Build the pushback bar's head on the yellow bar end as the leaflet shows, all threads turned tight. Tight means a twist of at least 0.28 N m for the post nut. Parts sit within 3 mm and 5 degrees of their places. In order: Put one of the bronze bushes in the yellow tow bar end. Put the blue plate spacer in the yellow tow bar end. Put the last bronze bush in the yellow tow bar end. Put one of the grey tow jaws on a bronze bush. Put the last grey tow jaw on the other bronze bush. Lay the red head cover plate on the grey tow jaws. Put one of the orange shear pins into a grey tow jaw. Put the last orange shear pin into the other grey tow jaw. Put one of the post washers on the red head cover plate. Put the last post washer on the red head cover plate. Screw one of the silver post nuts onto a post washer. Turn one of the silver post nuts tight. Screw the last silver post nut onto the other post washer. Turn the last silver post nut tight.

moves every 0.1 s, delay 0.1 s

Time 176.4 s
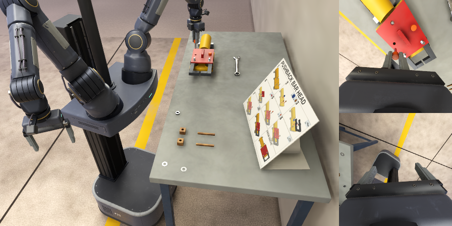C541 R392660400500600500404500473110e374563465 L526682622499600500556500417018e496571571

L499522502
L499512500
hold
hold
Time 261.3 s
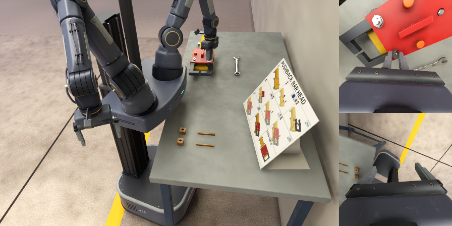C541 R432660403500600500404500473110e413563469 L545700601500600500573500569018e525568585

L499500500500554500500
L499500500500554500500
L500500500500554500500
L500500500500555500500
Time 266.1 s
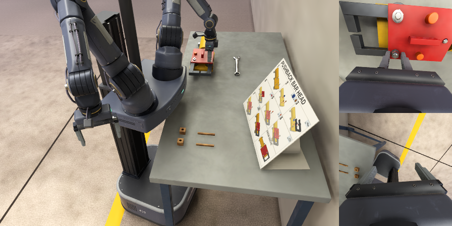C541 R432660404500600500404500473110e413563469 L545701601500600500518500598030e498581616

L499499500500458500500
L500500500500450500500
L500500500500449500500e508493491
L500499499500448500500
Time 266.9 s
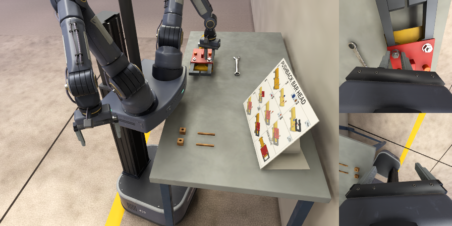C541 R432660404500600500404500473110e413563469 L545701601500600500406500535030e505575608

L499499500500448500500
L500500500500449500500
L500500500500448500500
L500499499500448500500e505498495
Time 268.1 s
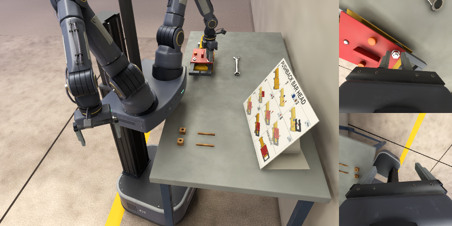C541 R432660404500600500404500473110e413563469 L545701601500600500541500409030e513570598

L500500499500447500500
L499500500500448500500
L500499500500448500500
L500499500500448500500
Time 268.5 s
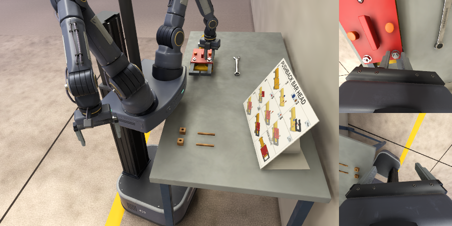C541 R432660404500600500404500473110e413563469 L545701601500600500594500466030e515570596

L500500500500449500500
L500500500500448500500
L500500499500448500500
L500499499500448500500e502499496
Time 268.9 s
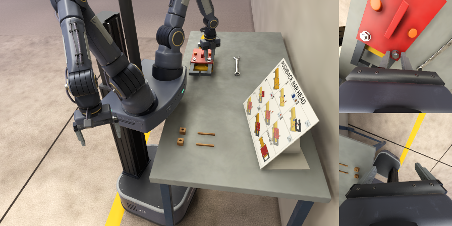C541 R432660404500600500404500473110e413563469 L545701601500600500591500542030e518569593

L500499500500448500500
L499500501500449500500
L500500500500451500500
L500500499500469500500
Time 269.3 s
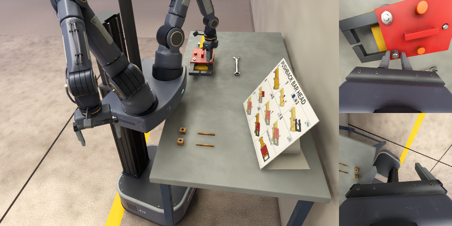C541 R432660404500600500404500473110e413563469 L545701601500600500536500593030e519569591

L500499500500489500500
hold
hold
L500500500501501500470
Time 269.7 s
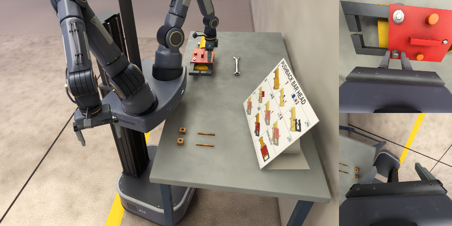C541 R432660404500600500404500473110e413563469 L545701601500600499518501598030e520569590

hold
L500500499500500500500
hold
hold
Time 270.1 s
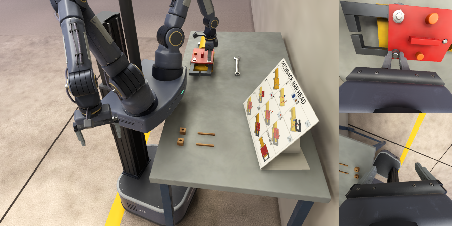C541 R432660403500600500404500473110e413563469 L545701601500600500518500598019e521569590

hold
L499500500500504500500
L499500500500522500500
L499500500500542500500
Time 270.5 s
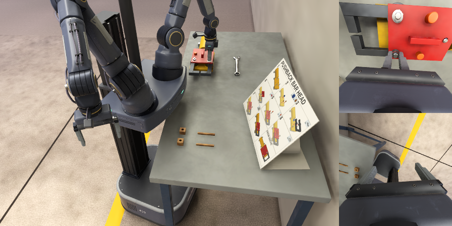C541 R432660403500600500404500473110e413563469 L545701601500600500524500597018e521569590

L499500500500552500500
L499500500500553500500
L499500500500553500500e493502509
L499500500500553500500
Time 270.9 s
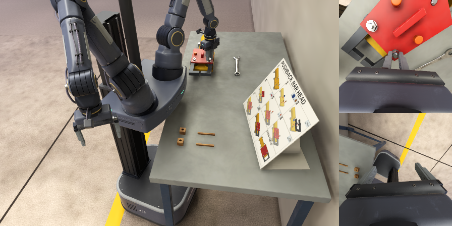C541 R432660403500600500404500473110e413563469 L545701601500600500585500553018e519569592

L499500500500552500500
L500500500500552500500
L500500500500552500500
L500500500500554500500
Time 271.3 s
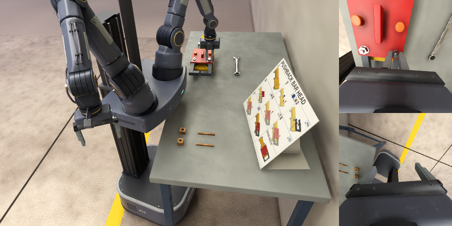C541 R432660403500600500404500473110e413563469 L545701601500600500597500477018e516570595

L500500500500553500500
L500500500500552500500
L500500500501552500500e493503508
L500500500501553500500
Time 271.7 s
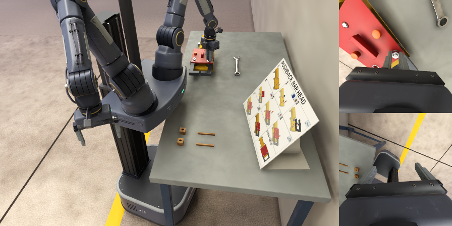C541 R432660404500600500404500473110e413563469 L545701601500600500552500415018e514570597

L500500500500554500500
L500500500500553500500
L500500500500553500500
L500500500500553500500
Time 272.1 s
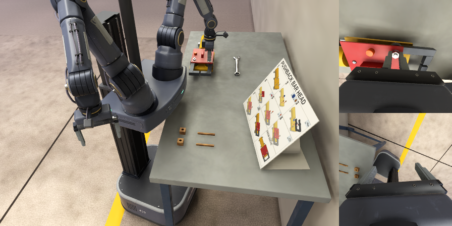C541 R432660404500600500404500473110e413564469 L545701601500600500475500403018e511571600

L500500500500553500500
L500500500500553500500e493504509
L500500500500553500500
L500500500500554500500
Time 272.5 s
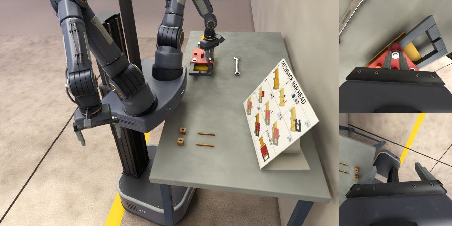C541 R432660404500600500404500473110e413564469 L545701601500600500413500450018e509573603

L500500500500554500500
L500500500500553499500e492505510
L500500500500554499500
L500500500500553500500
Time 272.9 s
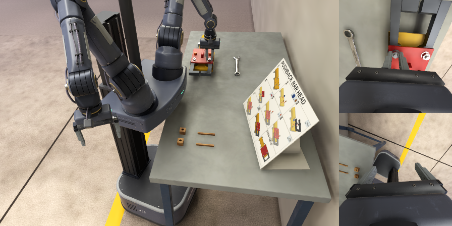C541 R432660403500600500404500473110e413563469 L545701601500600500404500528018e506575607

L500500500500553500500e490507511
L499500500500554500500
L499500500500553500500
L499500500500550500500e490508512
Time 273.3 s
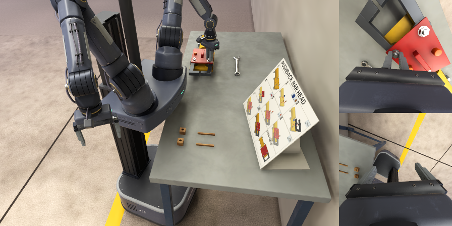C541 R432660404500600500404500473110e413564469 L545701601500600500454500589018e502578612

L499500500500538500500
L499499500500527500500
L499499500500520500500
L499500500500518500500e493507508
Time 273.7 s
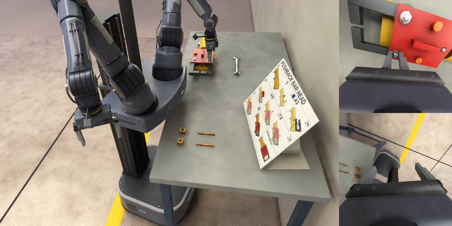C541 R432660404500600500404500473110e413563469 L545701601500600500504500600018e499581615

L498500498499519500500e480526524
L499500500500515500500e471539534
hold
hold
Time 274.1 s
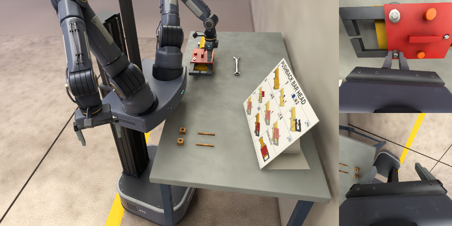C541 R432660404500600500404500473110e413563469 L545701601500600500528500596018e492590624

L499499500500500500500e497503502
Le497502501
hold
L499499500500499500512
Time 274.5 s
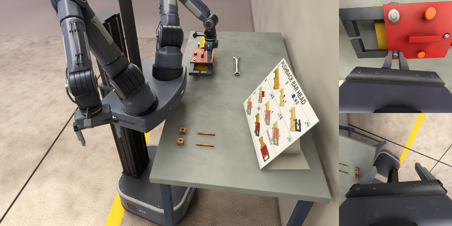C541 R432660404500600500404500473110e413563469 L545701601500600500529500596018e490593626

hold
hold
hold
L500500499500490500500
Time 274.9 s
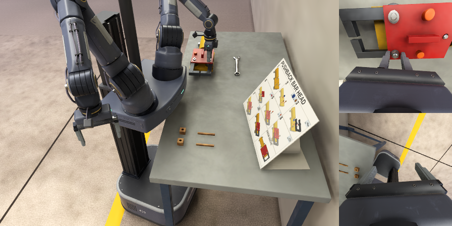C541 R432660404500600500404500473110e413563469 L545701601500600500528500596030e490593626

L500500499500470500500
L500500499500454500500
L500500499500449500500e508489491
L500500499500448500500e516479482
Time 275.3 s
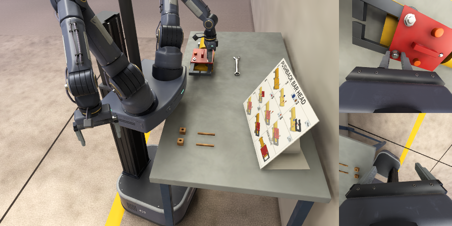C541 R432660404500600500404500473110e413563469 L545701601500600500480500598030e492589623

L500500499500447500500e527468469
L501499500500447500500e525471470
L501499500500447500500
L500499501500447500500
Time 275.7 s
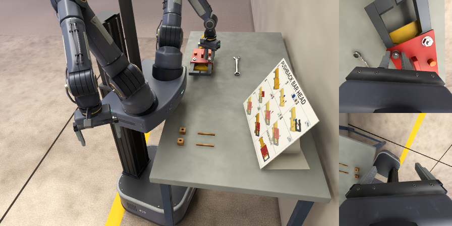C541 R432660403500600500404500473110e413563469 L545701601500600500417500555030e501579613

L499499500500447500500
L499499500500447500500
L500500499500449500500e506495493
L500500499500449500500
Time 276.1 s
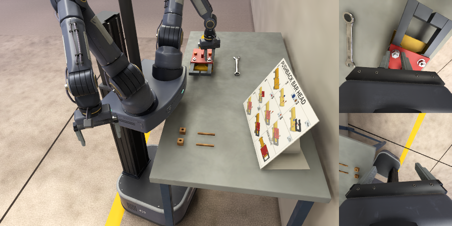C541 R432660404500600500404500473110e413563469 L545701601500600500402500479030e505575608

L500500500500449500500
L500499500500448500500
L500499499500448500500
L500500499500449500500e505497495
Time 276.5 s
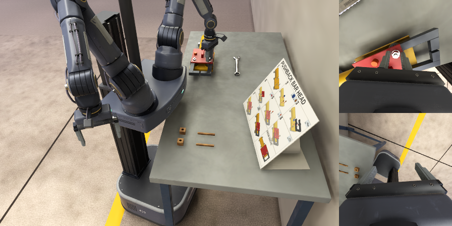C541 R432660404500600500404500473110e413563469 L545701601500600500445500416030e509573604

L499500500500448500500
L499500500500448500500
L500499499500447500500
L500499499499449500500
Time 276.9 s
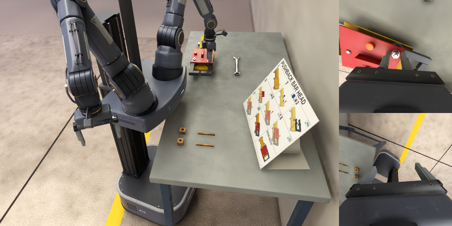C541 R432660404500600500404500473110e413563469 L545701601500600500521500402030e511572601

L500500500499448500500
L500500500500448500500e504499496
L500500500500448500500
L499500500500448500500
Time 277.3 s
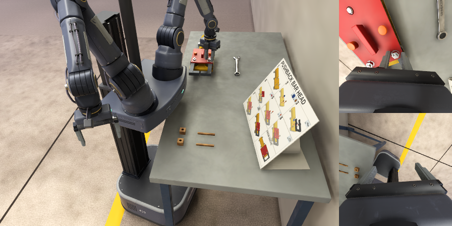C541 R432660404500600500404500473110e413563469 L545701601500600500584500446030e514571599

L500499500500449500500
L500499499500447500500
L500500500500447500500
L500500500500449500500
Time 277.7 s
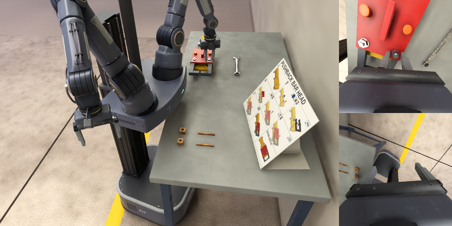C541 R432660404500600500404500473110e413563469 L545701601500600500598500521030e516570596

L500499500500449500500e502499496
L500499500500447500500
L500500500500448500500
L500500499500459500500
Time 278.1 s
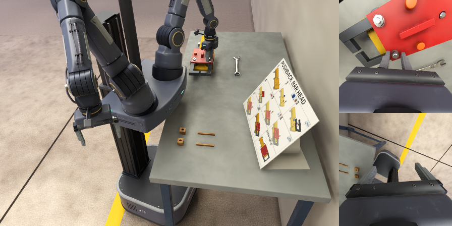C541 R432660404500600500404500473110e413563469 L545701601500600500555500584030e518569594

L500500499500478500500
L499499500
hold
hold
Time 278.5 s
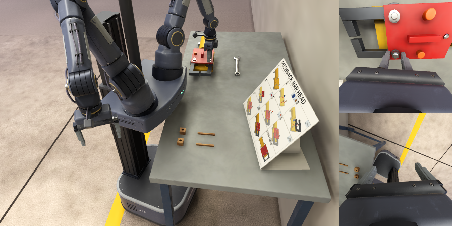C541 R432660404500600500404500473110e413563469 L545701601500600500528500596030e519569592

L500500500500500500470
hold
hold
hold
hold
